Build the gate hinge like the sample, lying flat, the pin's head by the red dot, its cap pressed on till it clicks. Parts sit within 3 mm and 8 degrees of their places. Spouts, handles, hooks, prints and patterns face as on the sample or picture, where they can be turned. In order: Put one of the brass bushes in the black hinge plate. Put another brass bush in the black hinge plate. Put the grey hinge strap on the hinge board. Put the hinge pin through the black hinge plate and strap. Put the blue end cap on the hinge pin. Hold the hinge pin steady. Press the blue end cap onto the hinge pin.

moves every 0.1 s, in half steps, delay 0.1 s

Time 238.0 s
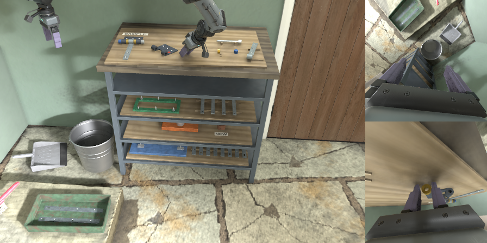C539 R499685619456577546427500432028e507583535 L348669611500600500435500576094e344561540

R497498503490500490508
R495498505478500479500
R492498508464500467500
R493498511456500459500
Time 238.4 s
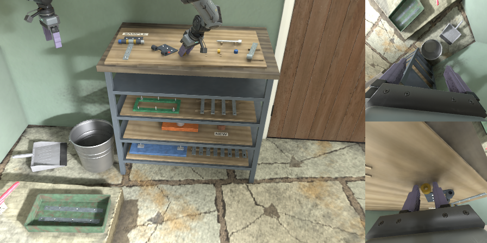C539 R498685620469589533427500431036e504583535 L348669611500600500435500576094e344561540

R493498513457500457500
R494498509460500462500
R495498503469502472500
R498498501480500481500
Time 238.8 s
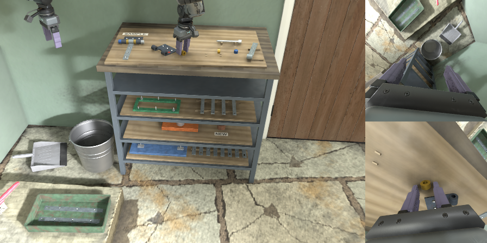C539 R497684622495600505427500432036e503587542 L348669612500600500435500576094e344561540

R500500500488500489500
hold
hold
hold
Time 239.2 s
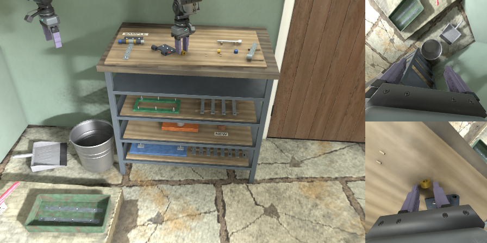C539 R497684622500600500427500432036e503587544 L348669611500600500435500576094e344561540

R499506498500500500464
R499512496
R500508498
hold
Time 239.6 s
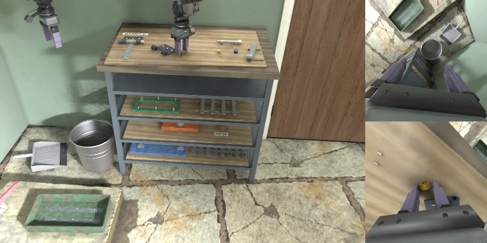C539 R497686622500600500427500432036e504587544 L348669611500600500435500576094e344561540

hold
hold
hold
hold
R500482500
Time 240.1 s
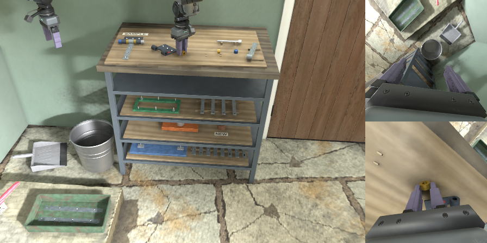C539 R497686622500600500427500432023e504587545 L348669611500600500435500576094e344561540

R496462501
R477450503
R451450507
R425470513
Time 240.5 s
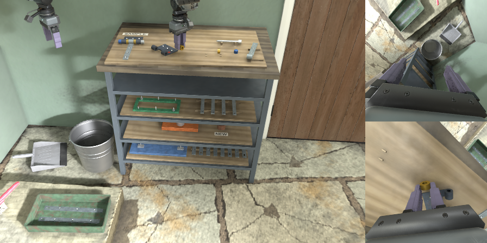C539 R491676622500600500427500432023e501587541 L348669611500600500435500576094e344561540

R408494516
R415504513
R430508510
R455514506502498500500
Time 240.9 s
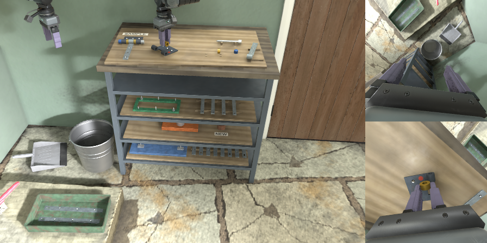C539 R473676625500600500427500432023e502589547 L348669611500600500435500576094e344561540

R476518505
R492512500
hold
hold
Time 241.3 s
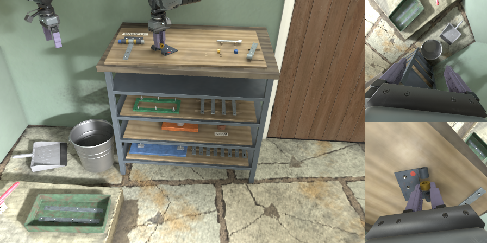C539 R470679626500600500427500432023e502589549 L348669611500600500435500576094e344561540

hold
R502514500
R502528500
R502530500
R500528500
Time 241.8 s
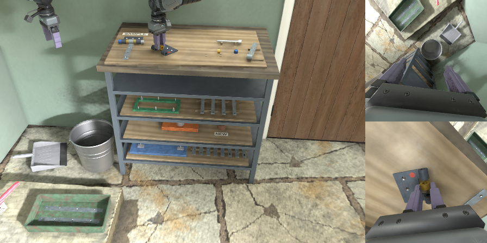C539 R470683626500600500427500431023e503590551 L348669611500600500435500576094e344561540

R502518499
R503508497500500500510
R503504495500500500504
hold
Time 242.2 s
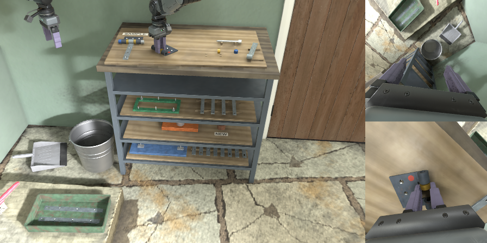C539 R471686625500600500427500431023e503590552 L348669611500600500435500576094e344561540

hold
hold
hold
hold
